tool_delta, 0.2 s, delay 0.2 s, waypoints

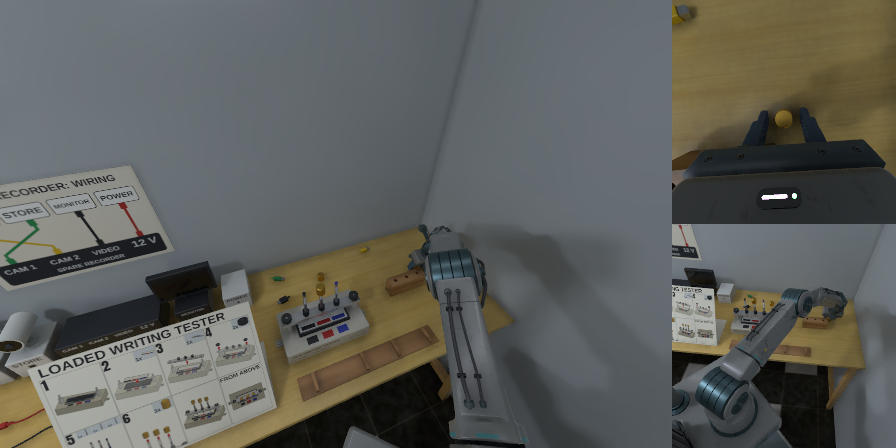R 313 799 728, -13 93 35, 94 0 35, 44. Base. Camera 1570, 0 63 78, 100 0 0

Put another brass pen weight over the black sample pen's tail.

R503500493500501500474 B500500500
